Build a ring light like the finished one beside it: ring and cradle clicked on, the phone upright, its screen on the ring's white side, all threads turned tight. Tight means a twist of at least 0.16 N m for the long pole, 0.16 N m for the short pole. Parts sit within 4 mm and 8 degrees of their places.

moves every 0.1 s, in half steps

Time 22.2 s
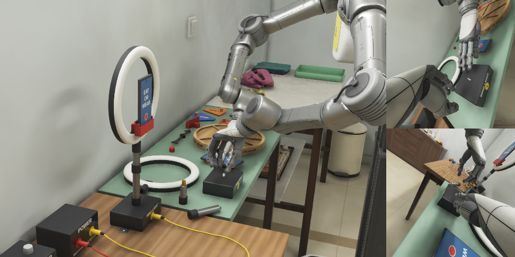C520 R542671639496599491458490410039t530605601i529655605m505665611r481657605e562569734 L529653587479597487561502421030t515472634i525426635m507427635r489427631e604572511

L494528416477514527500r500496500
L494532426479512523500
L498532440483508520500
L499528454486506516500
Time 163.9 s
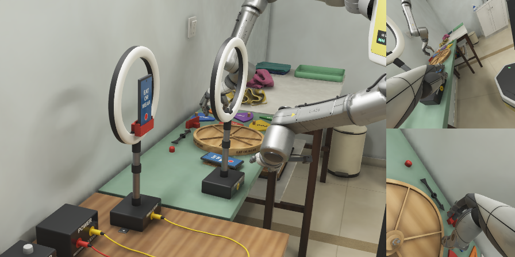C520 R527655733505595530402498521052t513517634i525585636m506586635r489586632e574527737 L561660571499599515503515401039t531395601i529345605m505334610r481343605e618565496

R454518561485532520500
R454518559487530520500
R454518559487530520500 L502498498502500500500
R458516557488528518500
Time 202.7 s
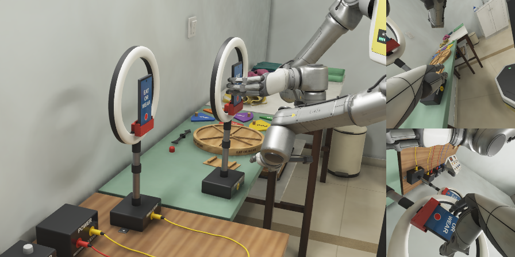C520 R537592604410507543457500410083t511503634i525604637m507600636r488601631e591607687 L561659571499599516503516401039t531395601i529345605m505334610r481343605e618565497

Rt501504500i500500499r500495500
Rt501505500m500495500r500495500
Rt501504500i500496500m500495500r500495500
Rt501504500i500496500m500495500r500495500
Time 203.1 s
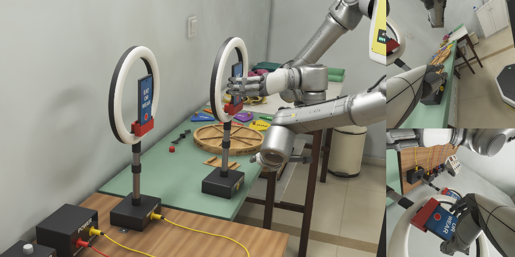C520 R537592604410507543457500410074t512508634i524603636m507594636r488594631e591607687 L561659571499599516503516401039t531395601i529345605m505334610r481343605e618565497

Rt501504500m500495500r500495500
Rt500499500i500497500m500500499r500495500
Ri500497500m500501500r500501500
Ri500497500r500501500
Ri500497500
Ri500497500
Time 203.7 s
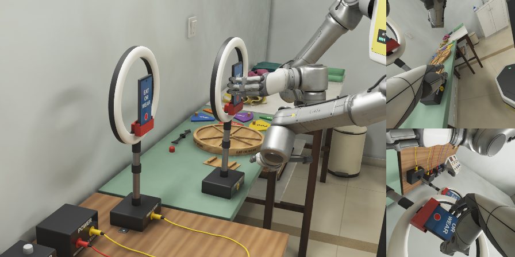C520 R537592604410507543457500410071t511507634i524596636m507593636r488592631e591607687 L561659571499599516503516401039t531395601i529345605m505334610r481343605e618565497

Ri500496500
hold
Ri500496500
Ri500496500
hold
Rt500506500i500498500m500498500r500499500
Rt501515499i500494499m500496499r500498500
Rt501523498i500489499m500494499r500497500
Rt501522498i500488499m500494499
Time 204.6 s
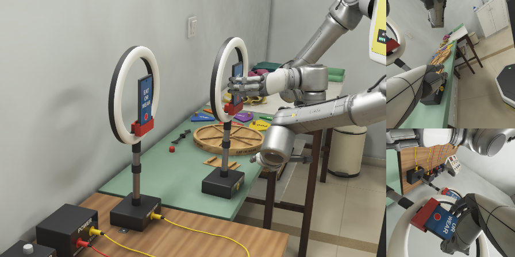C520 R537592604410507543457500410065t512510634i525591635m507591635r488591631e591607687 L561659571499599516503516401039t531395601i529345605m505334610r481343605e618565497

Rt501523498i499486499m500491499r500496500
Rt501523498
Rt501523498i499486499
Rt501523497
Rt501524497
R504500500502500504500t501524497
R506500498504500506500t501524497
R508500498504500508500t501524497
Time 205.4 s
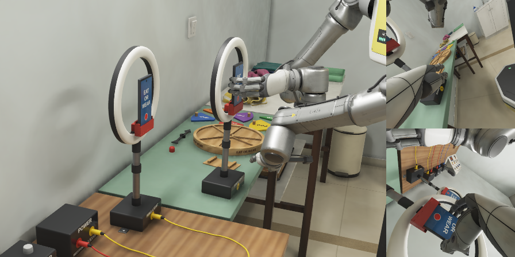C520 R538592604410504543457500410065t512510634i525591635m507591635r488591631e591607687 L561659571499599516503516401039t531395601i529345605m505334610r481343605e618565497

R508500498504500508500t501524497
R506500500t501524497
Rt501524497
Rt501523497
Rt501523497
Rt501523497
Rt501524497
Rt500518498i499490499m500494499r500497500
Rt500506500i500497500m500498500r500499500
Rt500499500i500501500m500501500r500501500
hold
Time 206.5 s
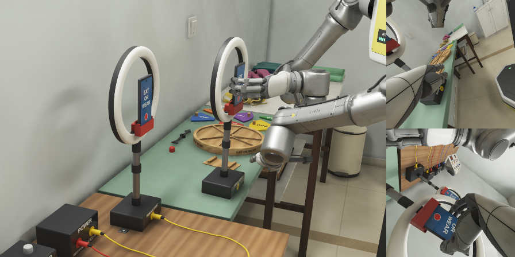C520 R538592604410501543457500410068t512508634i525592635m507592635r488592631e591607687 L561659571499599516503516401039t531395601i529345605m505334610r481343605e618565497

Ri500501500m500501500r500501500
Rt500499500i500501500m500501500r500501500
Rt500497500i500503500m500503500r500503500
Rt499494500i500506500m500506500r500507500
Ri500506500m500506500r500507500
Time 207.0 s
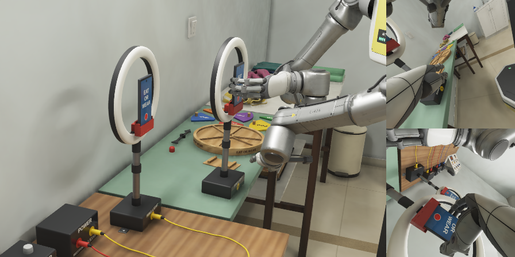C520 R538592604410501543457500410077t511504634i525597635m507597635r488597632e591607687 L561659571499599516503516401039t531395601i529345605m505334610r481343605e618565497

hold
Rt500499500
hold
Rt500501500
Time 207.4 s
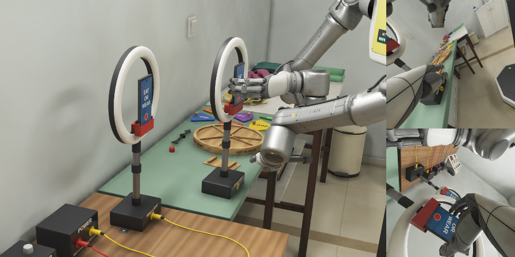C520 R538592604410501543457500410082t511502634i525599635m507599635r488600632e591607687 L561659571499599516503516401039t531395601i529345605m505334610r481343605e618565497

hold
hold
hold
hold
R518498494
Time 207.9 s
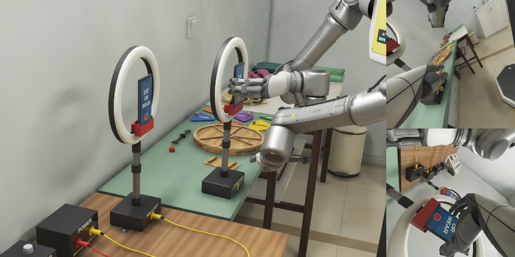C520 R538592604410501543457500410081t511502634i525599635m507599635r488600632e591607687 L561659571499599516503516401039t531395601i529345605m505334610r481343605e618565497

R534498485
R553498477
R563498472e517516462
R567498470502500502500
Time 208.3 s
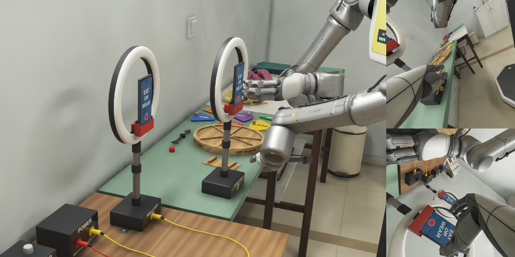C520 R549592599410501543457500410081t511502634i525599635m507599635r488600632e595610681 L561659571499599516503516401039t531395601i529345605m505334610r481343605e618565497

R567498470t500499500i500502500m500502500r500501500
R561498476506502504500t499495500i500505500m500505500r500505500
R555498479508502508500t499492500i500508500m500508500r500508500
R542498485508502508500t498490500i500509500m500510500r500510500
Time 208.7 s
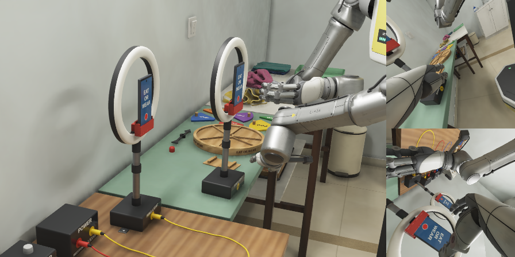C520 R561592593410495544456502410095t510496634i525607635m507606636r488607632e600614673 L561659571499599516503516401039t531395601i529345605m505334610r481343605e618565497

R530498491504502506500t499492499m500508500r500508500
R516498496i500504500
hold
R502498500502500500500
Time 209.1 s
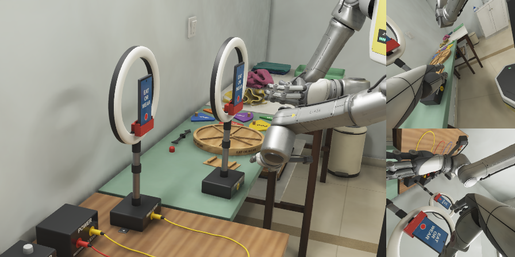C520 R564592592411493544455503411104t509489633i525612635m507612636r488613632e602614671 L561659571499599516503516401039t531395601i529345605m505334610r481343605e618565497

hold
R502498502500500500500
hold
hold
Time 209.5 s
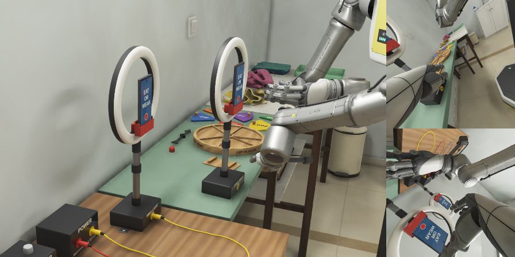C520 R564592592411493544455503411104t509489633i525611635m507612636r488613632e602614670 L561659571499599516503516401039t531395601i529345605m505334610r481343605e618565497

hold
hold
hold
hold
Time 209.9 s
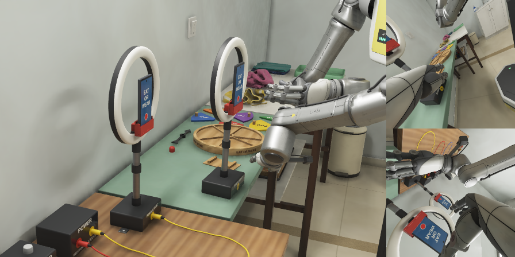C520 R564592592411493544455503411104t509489633i525611635m507612636r488613632e602614670 L561659571499599516503516401039t531395601i529345605m505334610r481343605e618565497

done
